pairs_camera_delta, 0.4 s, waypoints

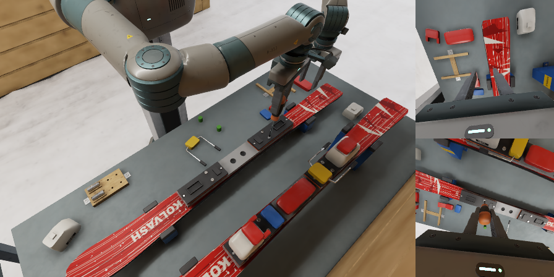R 218 -100 719, 4 58 82, -66 63 -41, 29. L 413 -233 953, 4 58 81, 62 62 -47, 50. Base. Camera 801, -4 -58 -81

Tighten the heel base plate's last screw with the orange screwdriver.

R: position x=+0 y=+5 z=+7 rotation rx=-0.7 ry=-10.7 rz=-15.4 grip=-29 | L: position x=+0 y=+0 z=+0 | base forward=+0 left=+0 turn_left=+0.0
